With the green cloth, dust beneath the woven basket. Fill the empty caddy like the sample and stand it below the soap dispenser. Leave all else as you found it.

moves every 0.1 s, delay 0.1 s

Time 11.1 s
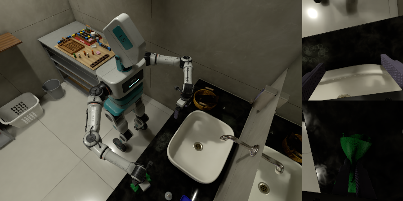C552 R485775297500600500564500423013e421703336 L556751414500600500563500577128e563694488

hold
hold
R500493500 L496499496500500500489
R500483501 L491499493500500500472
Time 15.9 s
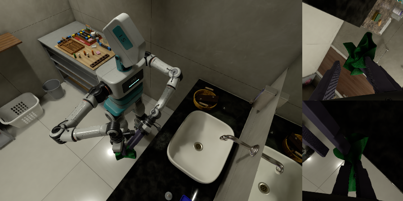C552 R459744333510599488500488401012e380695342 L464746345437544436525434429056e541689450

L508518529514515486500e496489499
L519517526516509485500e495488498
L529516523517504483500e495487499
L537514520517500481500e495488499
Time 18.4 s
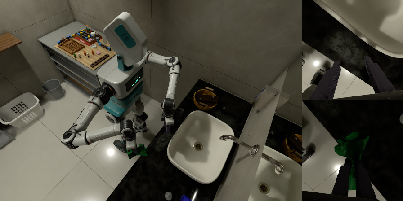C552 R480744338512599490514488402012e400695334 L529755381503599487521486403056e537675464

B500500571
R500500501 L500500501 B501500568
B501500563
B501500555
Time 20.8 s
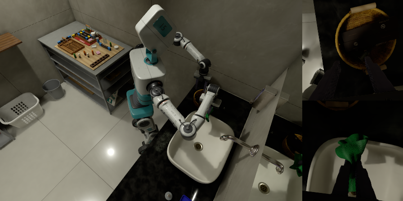C552 R602744408516599501582488444012e549695348 L604755474512599493585486449056e550676537

R501500501
hold
hold
L496507504500495500500
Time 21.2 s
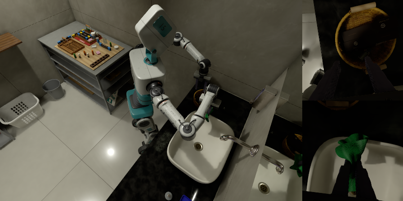C552 R602744408516599501582488444012e549695348 L604755474512599493585486449056e550675537

L493517508500489500495
L490531511500484500500
L489540511500483500494
L492536507500489500500
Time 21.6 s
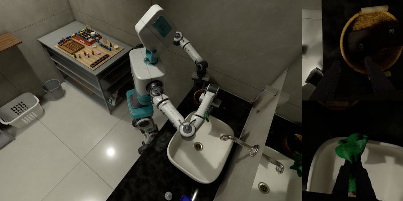C552 R602744409516599501582488444012e549695348 L602763478513599495591486462056e550676539

L497524503500495500500
L499512501
hold
L500500500
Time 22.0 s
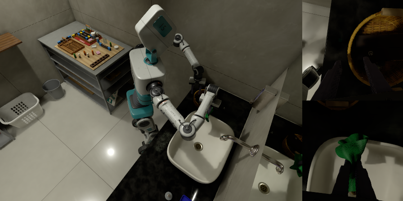C552 R602744408516599501582488444012e549695348 L600774479514599496595486472050e551680540

hold
L500501500500500500496
L500507500
L500515500500500500494
L500522500
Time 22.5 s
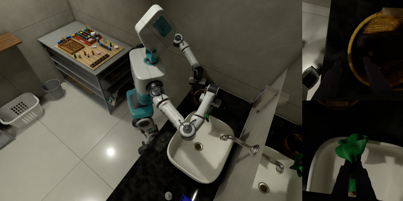C552 R602744408516599501582488444012e549695348 L600775480514599496595486472050e551681540

L500526500500500500496
L500523500
L500518500
L500510500
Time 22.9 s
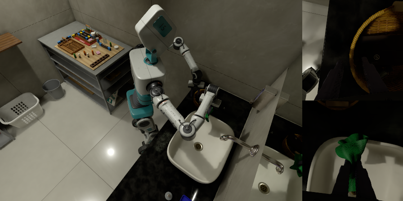C552 R602744408516599501582488444012e549695348 L600786480513599496595486472042e553687538

L500503500
hold
L500500500500500500460
L500500500500500500460
L500500500500500500460
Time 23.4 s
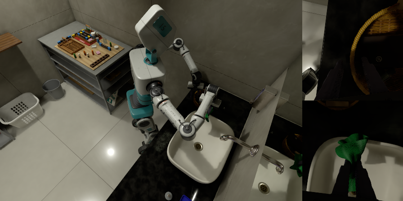C552 R602744408516599501582488444012e549695348 L600788480513599496595486472042e553688538

L500500500500500500460
hold
hold
hold
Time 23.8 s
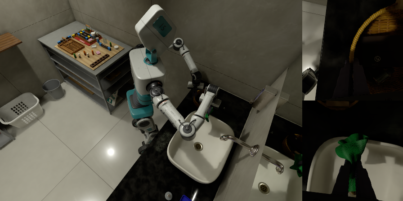C552 R602744408516599501582488444012e549695348 L600788479515599496595485472004e553688538

hold
hold
hold
R505501505 L499493501
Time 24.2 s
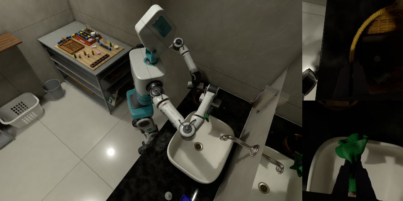C552 R602744408516599501582488444012e549695348 L600788479515599496594484471004e553687538

R512502512500499499500 L498485502
R521504522 L496477503
R529505530501498498500 L489473507
R534506536502498497500 L477479516
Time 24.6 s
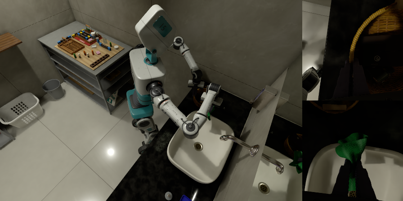C552 R607745414516599502582487444012e555695352 L599782480512599497595487472004e552684540

R537507539502498497500 L467489524
R538507540501498497500 L461496528
R538507540501498497500e528499535 L460499529
R539507540502498496500e526498538 L460500528
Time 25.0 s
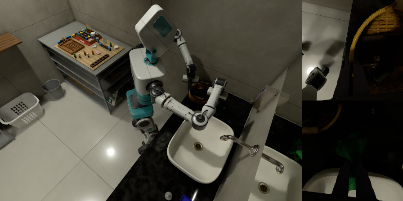C552 R623748430519598504583486446012e570695365 L585777490514599496595486472004e547675552

R539507540502498496500e523500539 L460500528e481483527
R538506540502498497500e521502541 L459500529
R538506539502498497500e519502544 L460499529
R537507537501498496500e515502543 L461499528
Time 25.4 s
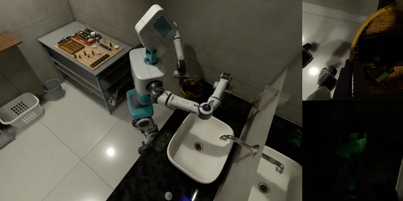C552 R640751448522597506583485447012e580695383 L568777503514599496595486472004e539667564

R533505534501498496500 L463500526e479500529
R524503525 L472499519e483510529
R516502515501499498500 L481500513e488514523
R508501506 L491500506e494509512
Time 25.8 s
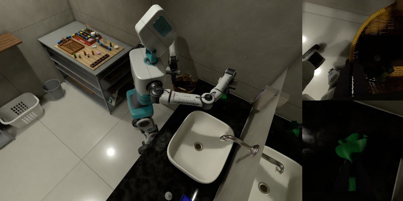C552 R653754462525597508584483448012e586696401 L552777514513599496595486472004e530668577

hold
R500500500
L501499500
hold
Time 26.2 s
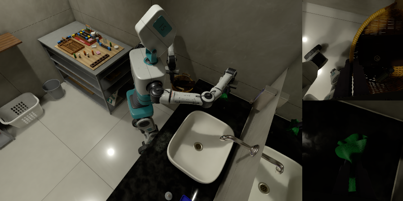C552 R655754463526596509584482448012e586696403 L550777515513599497595487472004e528670580

hold
hold
hold
hold
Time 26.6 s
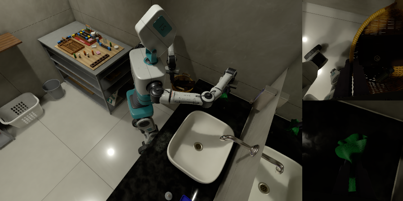C552 R655754463526596509584482448012e586696403 L550777515513599496595487472004e528670580

hold
hold
hold
hold
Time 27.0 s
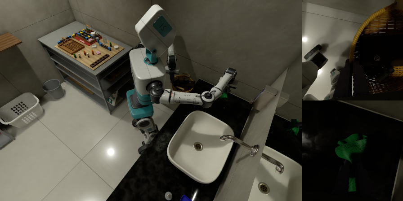C552 R655754464526596509584482448012e586696403 L550777515513599496595487472004e528670580

hold
hold
R493505501499500501500
R484513503499499503500
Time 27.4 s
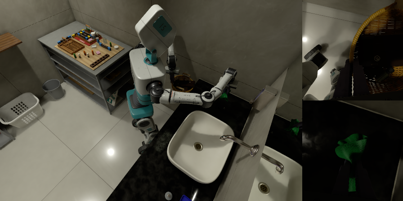C552 R655754464526596509584482448012e586696403 L550777515513599496595487472004e528670580

R470524506498499507500
R458532509497499510500
R452536510496499511500 L500499500499500498500
R452538510496500511500
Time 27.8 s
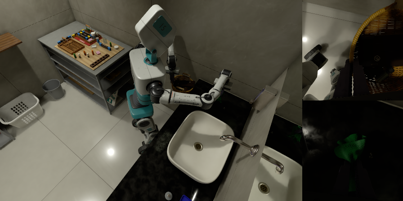C552 R643763466517598506585488449012e586700402 L550777515513599496595487472004e528670580

R457540509497500510500 L500499500500500499500
R466540507497500508500
R477539505498500506500
R487536504
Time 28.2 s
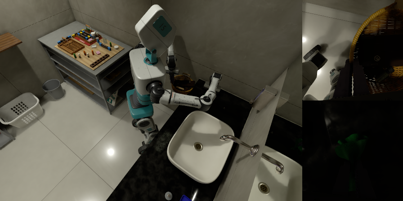C552 R625781470503600500586497449012e586708404 L550777515513599496595486472004e528670580

R494530501
R500522499501500501500
R514512496
R526505496
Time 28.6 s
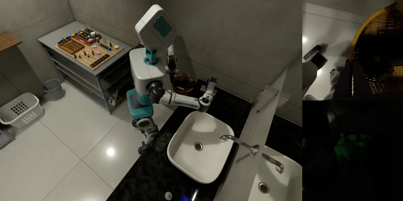C552 R621794471500600500586500449012e585714406 L550777515514599496595486472004e528670580

R524504511501500497500
R512504529502500495500
R489504533500499498500
R469504525498499503500
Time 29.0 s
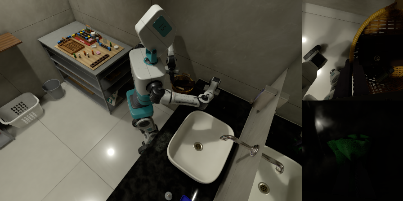C552 R630794476503600502586498449012e585714414 L550777515514599496595486472004e528670580

R459504505
R458504484500500503500
R469504464
R485504453
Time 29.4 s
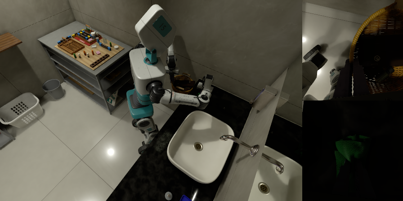C552 R615794479502600501586499449012e585715410 L550777515513599496595486472004e528670580

R506504454
R523504461
R536504475
R544504490
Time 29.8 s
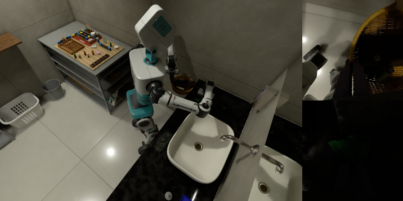C552 R616794462500600501586500449012e583714395 L550777515514599496595486472004e528670580

R544504508500500497500
R539504522501500494500
R527504535503500491500
R513503543505499489500
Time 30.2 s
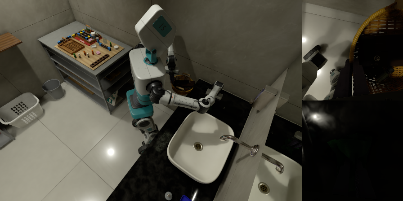C552 R634794464503600502586498449012e585714405 L550777515514599496595486472004e528670580

R495503544504499493500
R480504540502500500500
R466504531498500507500
R457503518495500511500
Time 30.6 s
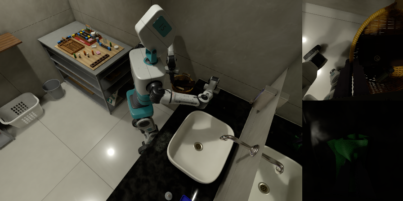C552 R633794482512599506586493449012e585715415 L550777515514599496595486472004e528670580

R454503500495499509500
R456504483497499506500e501498476
R466504468
R477504458
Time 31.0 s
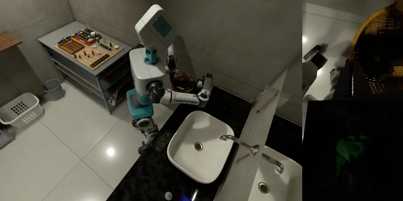C552 R615794484502600501586498450012e585715415 L550777515513599496595486472004e528670580

R494504454
R510504454
R525504461
R537504472
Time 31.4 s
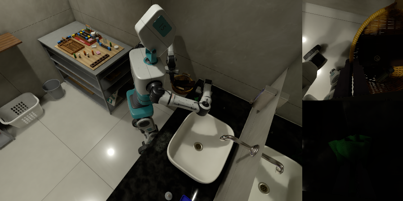C552 R612794466501600501586500450012e584713397 L550777515514599496595486472004e528670580

R544503488
R544502502
R531496507
R518486506500500498500
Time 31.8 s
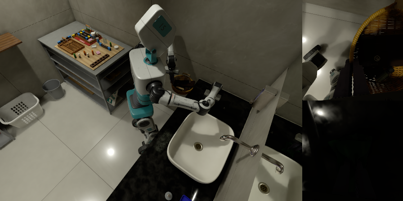C552 R629794460499600500586501450012e585713401 L550777515514599496595486472004e528670580

R517469506501500496500
R522455507502500494500
R528448506503500491500
R531447502504500489500
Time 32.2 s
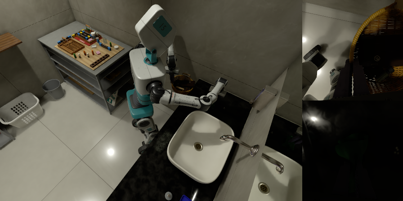C552 R638782463505600502586497449012e586708405 L550777515513599496595486472004e528670580

R532448500504500489500
R530453500504500489500
R523465500503500491500
R515478499502500494500
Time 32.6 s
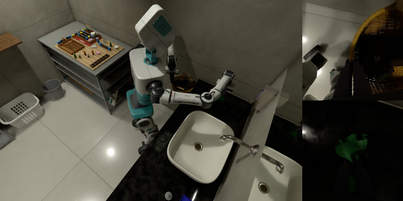C552 R651760464521598507585486449012e586698404 L550777515513599496595486472004e528670580

R507490500
R502497500
R500500500499500499500
hold
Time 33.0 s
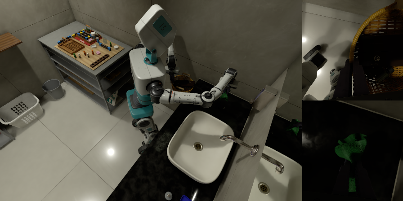C552 R655754463526596509584483448012e586696403 L550777515513599496595486472004e528670580

hold
hold
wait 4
R494499495 L507499495
R486497488 L516499489
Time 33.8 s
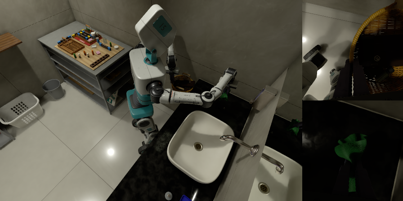C552 R655754463526596509584482448012e586696403 L550777515513599496595486472004e528670580

R476495477499500502500 L527500480
R466493469 L536500474
R460492465499499503500 L541499471
R457492462498500504500 L542499471e521507469
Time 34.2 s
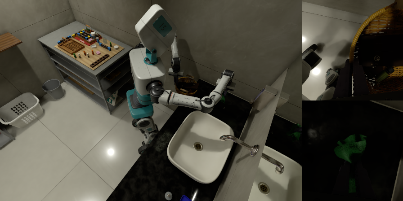C552 R645752455525596508584482448012e583695390 L561777507513599497595487472004e536672572

R456492461498500504500 L542499470e520509468
R456492461498500504500 L542499470e518511470
R456491461498500504500 L543499471e517512469
R456491461498500504500 L542500471e515514469
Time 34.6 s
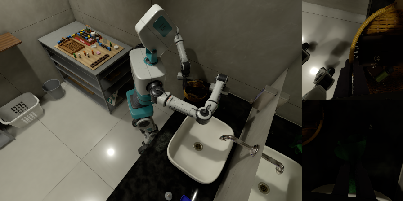C552 R626748438521598506584485449012e573695371 L579777494512599497595487472004e545676558

R457492463498500503500 L540504472e514517467
R461493466498500503500 L536509475e512518468
R472494475498500503500 L526516484
R482496485 L514521492
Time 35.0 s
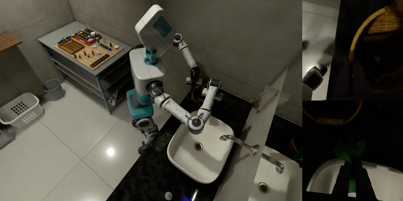C552 R608745422518598504585486449012e560694356 L596779482512599497595487472004e551684543

R491498493 L506519498
L502513500
L501506500
hold
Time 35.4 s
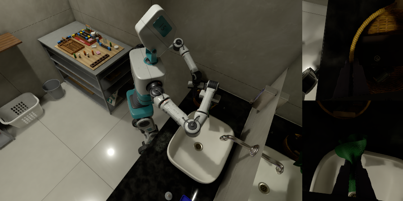C552 R603744418516599503585488449012e556695352 L600787479515599496595485472004e553690540

L499501501
hold
L499502501500500502532
hold
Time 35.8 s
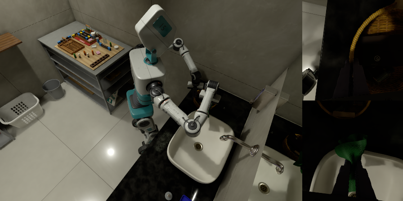C552 R603744418516599503585488449012e556695352 L600788479515599496595484472004e553690540

hold
L500501500501500502500
L500499499
hold
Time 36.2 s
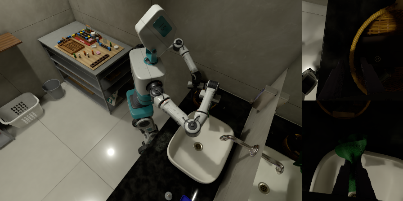C552 R603744418516599503585488449012e556695352 L600788480514599496595486472036e553690540

hold
L500494500
L500485500
L500469501500500500503
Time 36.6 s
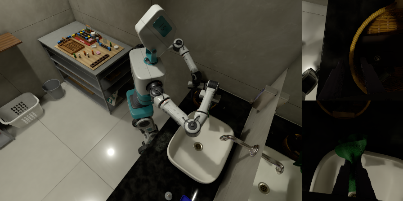C552 R603744418516599503585488449012e556695352 L600787479513599496595486472036e553690539

L500455500500500500509
L500448500
R500500500 L500449500500500500508
L500460500
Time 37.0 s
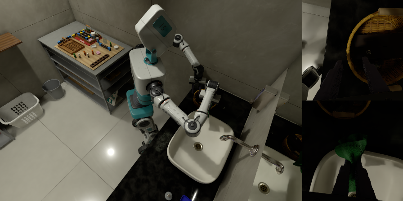C552 R603744418516599503585488449012e556695352 L600769480514599496595486472045e551680542

L500474500
L500487500
hold
L500500500
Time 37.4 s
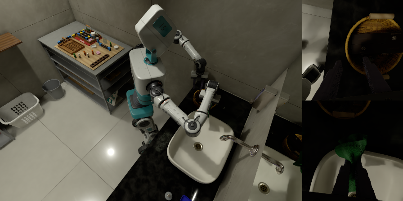C552 R603744418516599503585488449012e556695352 L600756480514599496595486472048e549674543

hold
hold
B500500492
B500500477
R500500499 L500500499 B500500460
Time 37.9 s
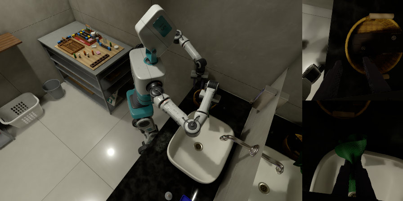C552 R603744417516599502585488448012e555695352 L600756479514599496595486471048e549674542

L500500498 B500500447
R499500498 B500500439
L500500499 B500500437
B500500442
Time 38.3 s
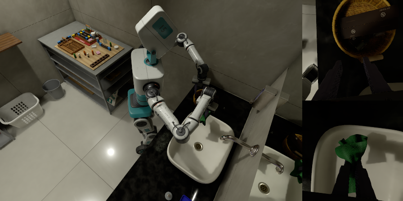C552 R594744399516599500576488436012e537695342 L600756460513599494589486457048e560674531

R500500500500501501500 B500500453
L500500501 B500500468
R501500501 B500500486
R501500502 L501500502
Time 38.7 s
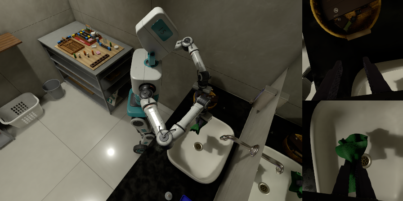C552 R582744383515599498566488426012e517695335 L597756443512599493582486444048e568674518

hold
hold
hold
hold
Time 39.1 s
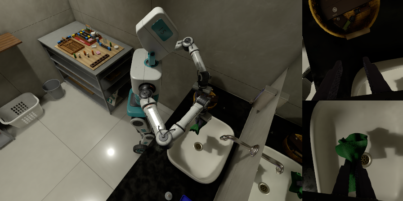C552 R582744383515599498566488425012e518695335 L598756443512599492582486444048e568674518

R494500495 L500499504500505500500
R486500487 L499497508500512501503
R475500477500501501500 L498494513500522502500
R465501468500501503500 L498492519501531502500
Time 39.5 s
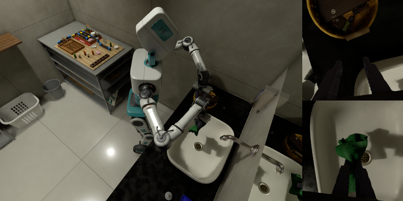C552 R579744380515599498566488425012e513695334 L597756444511599491577486437048e569674521

R459501463 L498490523501536502500
R457501461500501502500 L497490524501538502505
R456501460500501503500 L497490526502538502500
R457501460500501503500 L497490526503538502500
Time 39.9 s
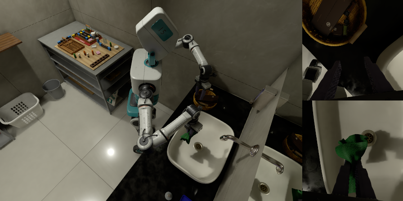C552 R562744365513599498565490425012e490698330 L596752454503599489536489407053e570676532

R457502460500501503500e449510510 L498490525503539502500
R456502460500501503500e452509513 L498490526503539502500
R457501460501501503500e452498517 L498490526503539501500e500500506
R457501460e453485520 L499491527503539500504e500500504
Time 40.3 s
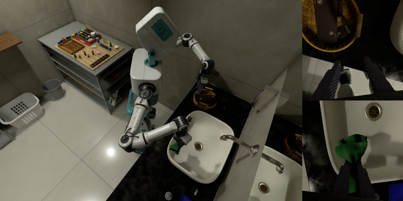C552 R543745347510600499565493424012e466702335 L595747465494600494479493403053e569677538

R457501460500501503500e457479522 L499490527502539500500
R457500460e464484522 L499489527502539500505
R457500460499501502500 L500490527503539500500
R456501459499501503500 L500490525503538499500
